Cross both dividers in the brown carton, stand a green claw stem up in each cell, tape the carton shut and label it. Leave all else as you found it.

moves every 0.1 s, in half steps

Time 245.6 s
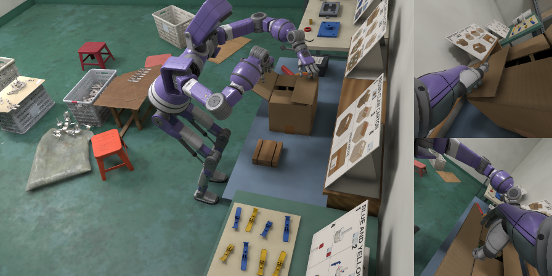C542 R538764637505600509540490591061t515509624i524585625m507585625r490541566e481750563 L595787653508596474472527592000t564405580i523420605m504416611r487422605e546751750

R396498491512500496500 Lm500500502
R396498491512500496500
R408498491512500498500
R434500493510500498500
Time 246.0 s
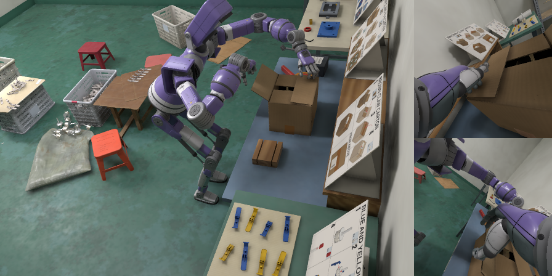C542 R517764635508598517540481590061t515509624i524585625m507585625r490541566e461751555 L595787653508596474472527592000t564405580i523420605m505416611r487422605e546751750

R460500496506500500500
R484502498
R498500500
hold
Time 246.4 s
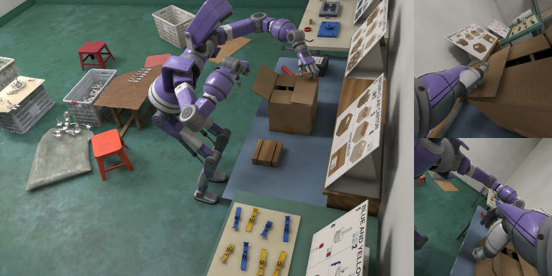C542 R512764635509598519540479589061t515509624i524585625m507585625r490541566e455752553 L595787653508596474472527592000t564405580i523420605m505416611r487422605e546751750

Lm500499502
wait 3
R504500498
hold
R502502500
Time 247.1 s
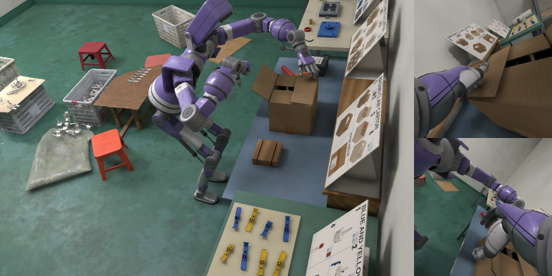C542 R512764635508598519540479589061t515509624i524585625m507585625r490541566e455752553 L595787653508596474472527592000t564405580i523420605m505416611r487422605e546751750

hold
Ri500501500m500501501
Rt515507502i500510499m500505501r500499501
Rt543531494i501528494m500522501r500497515 Lm500499501
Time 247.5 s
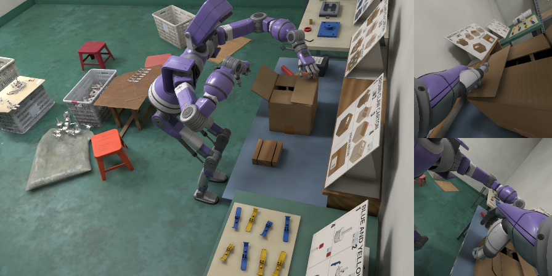C542 R512764635508598519540479589062t518510624i524587625m507586626r490540567e455752553 L595787653508596474472527592000t564405580i523420605m505416611r487422605e546751750

Rt555555478i502542485m499543495r497523546
Rt538571460i502543477m498552485r493575548
Rt501568455i501527482m498540482r493605513
Rt486544469i500513490
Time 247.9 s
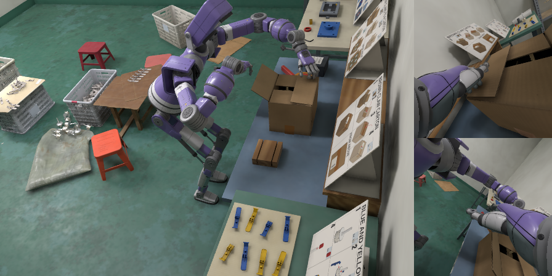C542 R512764635508598519540479589042t573581590i526635605m505640614r484606621e455752553 L595788653508596475472527592000t564405580i523420605m505415611r487422605e546751750

Rt486522484i501508492m499510491 Lm499500502
Rt495507493m500508492r499510491
R500504500t495503498
R498524502504502498500t496501501r500501499
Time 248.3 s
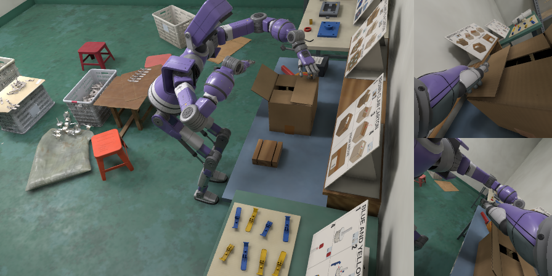C542 R512764635508598519540479589029t559603573i527643598m505652604r482645598e455752553 L595788653508596474472527592000t564405580i523420605m505416611r487422605e546751750

R498548506508504496500t497501501m500501499
R496568506508506496500
R498580506508508496500
R502582504504508498500e468520500 Lm500500502
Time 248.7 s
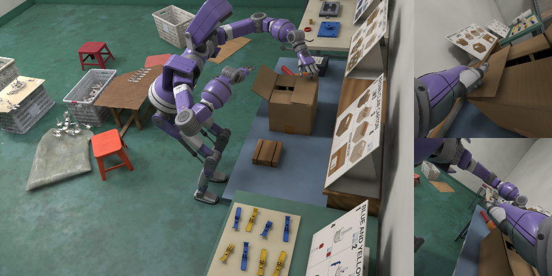C542 R512777636512596524543473586029t555604574i527643597m505654602r483645598e447757553 L595787653508596474472527592000t564405580i523420605m505416611r487422605e546751750

R512574500502506500500e484516500
R536546490500506500500
R554520483500508500500
R550478489500520500500
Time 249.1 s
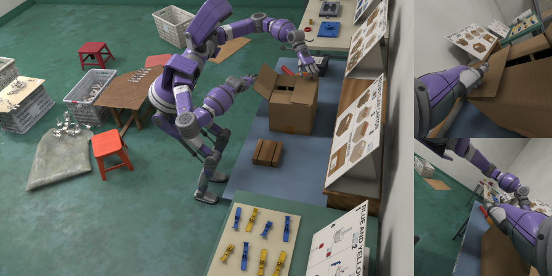C542 R518787635513596524547472584029t555604574i527643597m505654602r483645598e448761553 L595787653508596474472527592000t564405580i523420605m505416611r487422605e546751750

R538450500500532500500
R538440506500538498500r499500499
R550448507500540498500r499500499
R560466505502540498500r497502497
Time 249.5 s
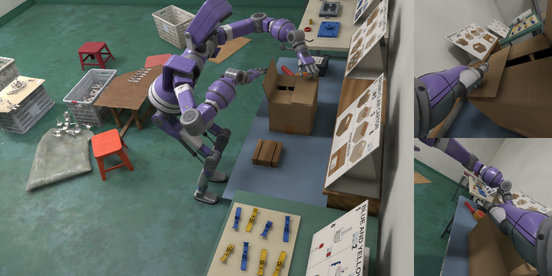C542 R527777635519596520566472570029t555604574i527643597m505654602r485642600e455757554 L595787653508596475472527592000t564405580i523420605m505416611r487422605e546751750

R566486503504540496500
R566506503504538496500r496502498
R566522507502540496500r496502498
R564540509502538496500
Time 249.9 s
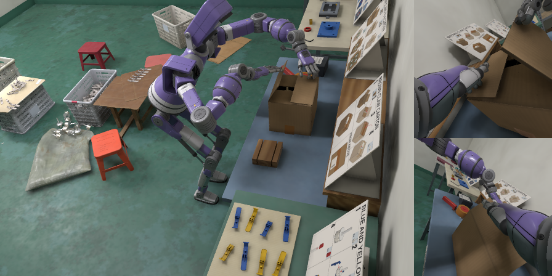C542 R540777636526595516582470548029t555604574i527643597m505654602r483645597e466759557 L595787653508596475472527592000t564405580i523420605m505416611r487422605e546751750

R560552511502538494500r496501498
R554562515502538492500e548548530 Lm500500501
R548566516502536490500e544554534
R544556512502530490500m499500499r497500500
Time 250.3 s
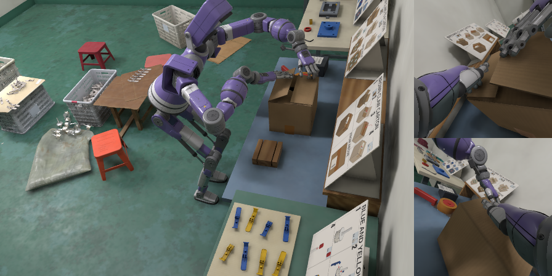C542 R552788639535593510590464525030t555604574i527643597m505654601r481646595e476768563 L595788653508596475472527592000t564405580i523420605m505416611r487422605e546751750

R540546506502522492500m499500500
R536536502502514496500m498499502r501499502
R530534498500510498500m499497503r503499502
R520530496m499497503
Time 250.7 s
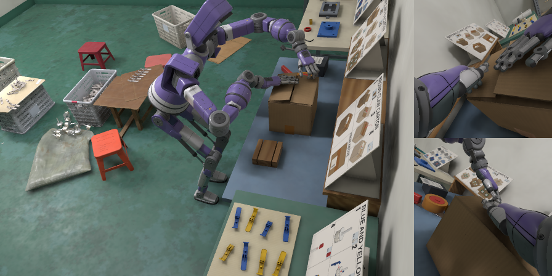C542 R558795640540591507590459514031t555604574i528645595m504655600r480646596e480776568 L595788653508596475472527592000t564405580i523420605m505416611r487422605e546751750

R510530498i498498503m500499501
R504520498i498497503
Ri498497504
Rm501499501r500499501
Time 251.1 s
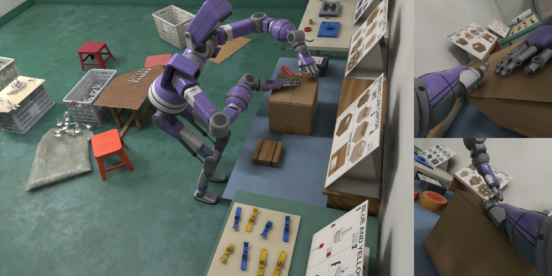C542 R560799639542591506590458513030t555604574i527645595m504654601r482646597e480778569 L595788653508596475472526592000t564405580i523420605m505416611r487422605e546751750

Ri498496504
Ri498497504m501498502 L504502500
Ri498497504 L506484502500498500500
Ri498496504 L508464510500494500500
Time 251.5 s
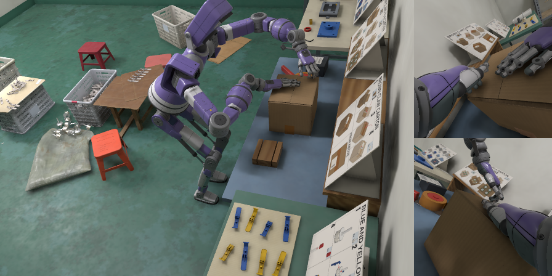C542 R560799639542591506590458513030t555604574i527645596m504654601r482645597e480778569 L595787654508597475471526592000t564405580i523420605m505416612r487422605e546750750

L516452534500482500500m500501499
L521454560502472500500m500500499
Ri499497503m500498503 L517462568502466502500m500500499
Ri499497504r500499502 L511470566502464504500e476472544
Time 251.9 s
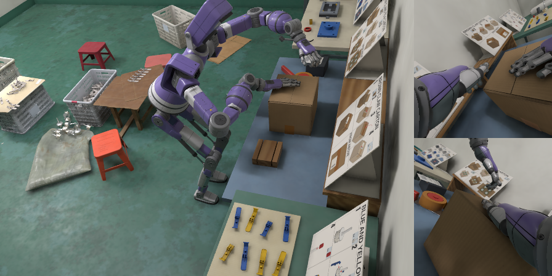C542 R560799639542591506590458513029t555604574i526643597m505654601r482645597e480778569 L599777666512597478453525584000t564405580i523420605m505416611r487422605e543746757

Ri499496504 L501478554504462504500e476474536
Ri499497504m500498502 L495484548506462504500e478478532
Rm500499501 L490488542506464506500e482480524
R500504498500500504500i500497503 L488488542506464506500
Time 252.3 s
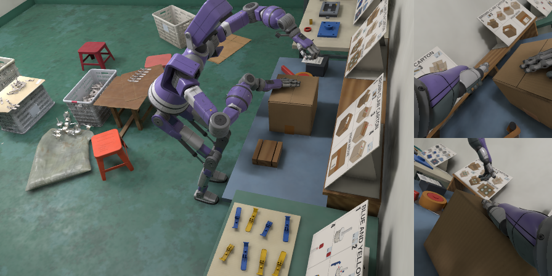C542 R560799639542591506590458513029t555604574i526644597m505654601r482645597e480779569 L598774676514598485431521569000t564405580i523420605m505416611r487422605e538741764

Rm500497503 L488486540506462506500
L490488538506462506500
Rr500499501 L490490536506466506500
Ri499497504r500499500 L490492530506472504500
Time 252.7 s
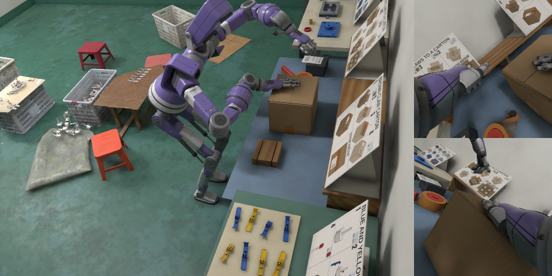C542 R561799639542591506590458513029t555604574i527643597m505653602r483645598e480778569 L596771684513599492415515550000t564405580i523420605m505416611r487422605e535738767

Rr500498500 L494494518504484502500
R498506500r500499499 L498498506502494502500
Ri499498503r500499499
Rr500498500
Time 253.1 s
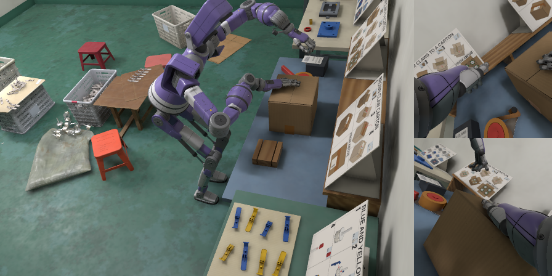C542 R560799639542591506590458512029t555604574i527644597m505654601r483644597e480779569 L595771686512599494412514546000t564405580i523420605m505416611r487422605e535738768

Ri499497503m499498503
Ri499494506r500499500
Ri499495505m499497503r500499501 Lt502502502i500499502
Ri500498501m499498502r500501500 Lt512520513i499494511m500497503r500498502
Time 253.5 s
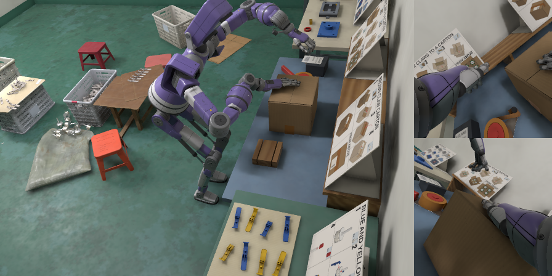C542 R560799639542591506590458512029t555604574i526643598m504653602r483643597e480779569 L595771686512599494412514546000t565406581i523419606m505416611r487422605e535738768

Ri500498501r500499502 Lt507551533i498485519m500492508r500492509
Rm500498503r500500501 Lt481579541i498474514m499486511r501482514
Ri500497503r500499502 Lt443586531i499483507m499482510r501480513
Rm500497503 Lt448557515r501483507
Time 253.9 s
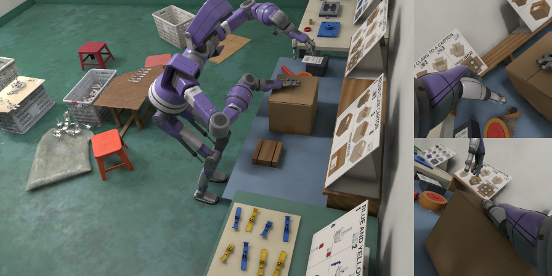C542 R560799639542591506590458512029t555604574i526643596m504654601r483644597e480779569 L595771686512599494412514546066t553479623i521394623m504401623r487404619e535738768

Rm499496504 Lt467533500i500500501m500493503
Ri500497504r500499502 Lt490514497m500498501r500495500
Rm499497503 Lt493507497r500497500
Rr500499502 Lt495503499
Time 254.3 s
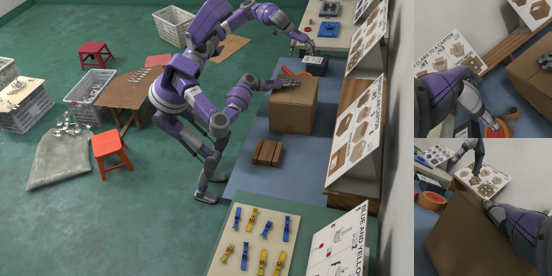C542 R560799639542591506590458512029t555604574i527643597m504653602r483645597e480779569 L595771686512599494412514546096t519511623i521394624m504394625r487394621e535738768

Ri500498502r500500501 L500510508500496500500t496494501i500505501m500506500r500507500
L496526522500488502500t499488501i500511501m500511500r500512500
L492544542500478504500t500484501i500512501m500512500r500512500
Ri500498503m500497503r499500500 L487558558500470506500t500488500i500512500m500512500r500512500
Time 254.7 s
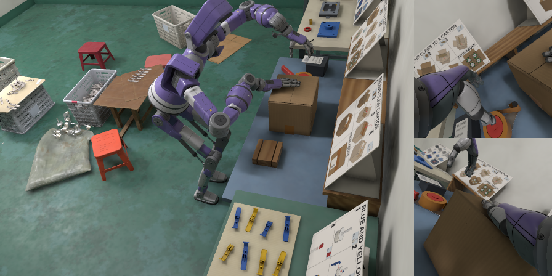C542 R560799639542591506590458512029t555604574i527643597m504654602r482645597e480779569 L594777692511599495408513536078t515498624i521406626m504405625r487406622e533740770

Rr499499501 L485572568500464506500t500488500i500511500m500512500r500512500
L485574568500462506500t500487500i500511500m500512500r500512500e474520530
Rr500499500 L485574568502462508500t500487500i500512500m500512500r500512500
Ri500499502m500496504r500500499 L485572568502462508500t500499500i500503500m500504500r500505500
